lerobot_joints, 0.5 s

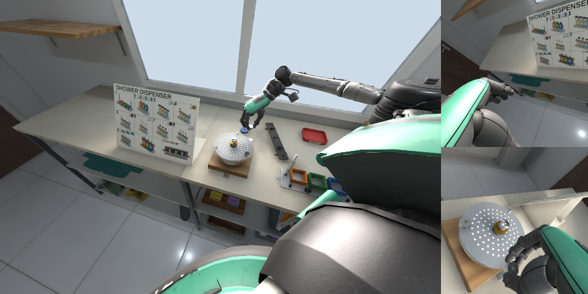R joints 78 79 -86 79 126 -72 -81, 442 -432 154, 0 -1 -100, 31 95 -1, 13, tips 15 32 124, 24 59 125, 6 62 126, -10 43 56, -22 42 51. L joints 89 66 -52 132 79 -100 60, 380 196 391, 0 0 -100, -100 0 0, 96, tips 15 12 123, 21 -106 124, 4 -106 125, -13 -107 122, -28 -104 102. Torso joints 357. Base. Head -32 45. Camera 82 -43 556, 58 -37 -72, -53 -85 2
{"right_j1.pos": 78.1, "right_j2.pos": 79.1, "right_j3.pos": -85.6, "right_j4.pos": 78.8, "right_j5.pos": 125.9, "right_j6.pos": -72.2, "right_j7.pos": -81.2, "right_grip.pos": 13, "right_thumb_x.pos": 15.2, "right_thumb_y.pos": 32.5, "right_thumb_z.pos": 124.1, "right_index_x.pos": 23.7, "right_index_y.pos": 58.7, "right_index_z.pos": 124.9, "right_middle_x.pos": 5.8, "right_middle_y.pos": 61.9, "right_middle_z.pos": 125.5, "right_ring_x.pos": -10.1, "right_ring_y.pos": 42.8, "right_ring_z.pos": 55.8, "right_little_x.pos": -22.0, "right_little_y.pos": 42.1, "right_little_z.pos": 50.6, "left_j1.pos": 88.8, "left_j2.pos": 66.0, "left_j3.pos": -52.3, "left_j4.pos": 132.5, "left_j5.pos": 78.9, "left_j6.pos": -100.3, "left_j7.pos": 60.3, "left_grip.pos": 100, "left_thumb_x.pos": 15.1, "left_thumb_y.pos": 12.0, "left_thumb_z.pos": 123.1, "left_index_x.pos": 21.1, "left_index_y.pos": -105.7, "left_index_z.pos": 124.2, "left_middle_x.pos": 4.0, "left_middle_y.pos": -106.2, "left_middle_z.pos": 125.3, "left_ring_x.pos": -12.5, "left_ring_y.pos": -106.9, "left_ring_z.pos": 121.6, "left_little_x.pos": -28.1, "left_little_y.pos": -104.4, "left_little_z.pos": 102.2, "t1.pos": 357.3, "forward.pos": 0.0, "left.pos": 0.0, "turn_left.pos": 0.0, "pan.pos": -31.9, "tilt.pos": 45.0}

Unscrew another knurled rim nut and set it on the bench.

{"right_j1.pos": 72.1, "right_j2.pos": 85.0, "right_j3.pos": -87.4, "right_j4.pos": 79.2, "right_j5.pos": 127.8, "right_j6.pos": -56.0, "right_j7.pos": -71.8, "right_grip.pos": 1, "right_thumb_x.pos": 16.0, "right_thumb_y.pos": 45.4, "right_thumb_z.pos": 120.1, "right_index_x.pos": 22.7, "right_index_y.pos": 53.8, "right_index_z.pos": 123.1, "right_middle_x.pos": 6.3, "right_middle_y.pos": 54.7, "right_middle_z.pos": 122.5, "right_ring_x.pos": -10.7, "right_ring_y.pos": 42.4, "right_ring_z.pos": 56.4, "right_little_x.pos": -21.3, "right_little_y.pos": 41.3, "right_little_z.pos": 51.2, "left_j1.pos": 88.8, "left_j2.pos": 66.0, "left_j3.pos": -52.3, "left_j4.pos": 132.5, "left_j5.pos": 78.9, "left_j6.pos": -100.4, "left_j7.pos": 60.4, "left_grip.pos": 100, "left_thumb_x.pos": 15.1, "left_thumb_y.pos": 12.0, "left_thumb_z.pos": 123.1, "left_index_x.pos": 21.1, "left_index_y.pos": -105.7, "left_index_z.pos": 124.2, "left_middle_x.pos": 4.0, "left_middle_y.pos": -106.2, "left_middle_z.pos": 125.3, "left_ring_x.pos": -12.5, "left_ring_y.pos": -106.9, "left_ring_z.pos": 121.6, "left_little_x.pos": -28.1, "left_little_y.pos": -104.4, "left_little_z.pos": 102.2, "t1.pos": 357.3, "forward.pos": 0.0, "left.pos": 0.0, "turn_left.pos": 0.0, "pan.pos": -31.9, "tilt.pos": 44.9}
